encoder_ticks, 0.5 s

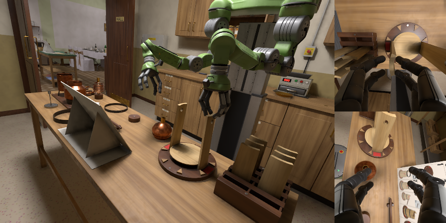R joints 26 -14 72 50 84 -126 23, 542 -250 272, 32 53 -78, 93 0 38, 83, tips 18 -50 147, 18 50 147, -18 50 147, -18 -50 147. L joints -12 0 85 18 44 -132 148, 547 116 267, 0 7 -100, -2 -100 -7, 21, tips 18 19 147, 18 -18 146, -18 -19 147, -18 19 147. Torso joints 783. Base. Camera 1134 391 484, -71 -61 -35, -68 72 11
2344,1887,2871,2621,3002,609,2308,83,18,-50,147,18,50,147,-18,50,147,-18,-50,147,1911,2049,3016,2255,2548,550,3730,21,18,19,147,18,-18,146,-18,-19,147,-18,19,147,783,0,0,2048

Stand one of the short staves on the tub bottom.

2344,1888,2870,2620,3002,610,2308,83,18,-50,147,18,50,147,-18,49,147,-18,-50,147,2002,1976,3029,2370,2583,510,3317,21,19,18,146,18,-18,146,-18,-19,147,-18,19,146,783,0,0,2048
